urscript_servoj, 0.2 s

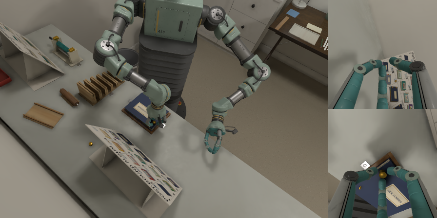R joints 89 10 -107 84 -115 87 -31, 513 -6 52, 0 -1 -100, -18 -98 1, 25, tips 0 -21 147, 18 10 146, -18 10 147. L joints 55 54 -93 98 117 52 120, 643 285 89, 98 -17 -8, 11 16 98, 12, tips 0 27 147, 8 -4 147, -5 -3 145. Torso joints 363. Base. Camera 1060 -15 968, -57 4 -82, -10 99 12
servoj([1.5526, 0.1760, -1.8651, 1.4599, -2.0040, 1.5172, -0.5486]) # right
rq_move(210) # right
set_thumb([0.000, -0.021, 0.147]) # right
set_index([0.018, 0.010, 0.146]) # right
set_middle([-0.018, 0.010, 0.147]) # right
servoj([0.9580, 0.9470, -1.6169, 1.7134, 2.0366, 0.9156, 2.1003]) # left
rq_move(234) # left
set_thumb([0.000, 0.027, 0.147]) # left
set_index([0.008, -0.004, 0.147]) # left
set_middle([-0.005, -0.003, 0.145]) # left
set_torso([0.363])
set_base([0.000, 0.000, 0.0000])

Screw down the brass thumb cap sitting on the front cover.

servoj([1.5956, 0.1661, -1.9242, 1.4648, -1.9338, 1.4560, -1.2150]) # right
set_thumb([0.000, -0.021, 0.146]) # right
set_index([0.018, 0.010, 0.147]) # right
servoj([0.9641, 0.9509, -1.6175, 1.7217, 2.0464, 0.9154, 2.0921]) # left
rq_move(237) # left
set_index([0.007, -0.004, 0.147]) # left
set_middle([-0.004, -0.002, 0.144]) # left
set_torso([0.360])
